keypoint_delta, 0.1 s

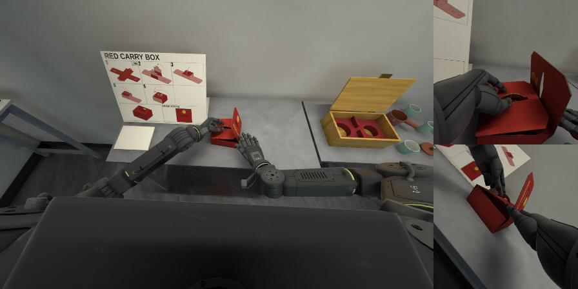R 121 569 251, -9 93 37, -21 -38 90, 25, tips 47 87 63, 22 121 81, 4 129 86, -15 121 82, -33 103 71. L 24 522 352, 82 58 4, 4 0 -100, 1, tips 13 -42 102, 13 -74 107, 5 -37 54, -8 -34 49, -18 -34 44. Base. Camera 1377, 0 88 47, 100 0 0

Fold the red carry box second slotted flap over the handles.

R500500500499499504501502496t500500500i500500500m500500500r500499500l500500500 L498499510500501483499501515t500515501i500501500m500500500r500499499l500500500 B500500500
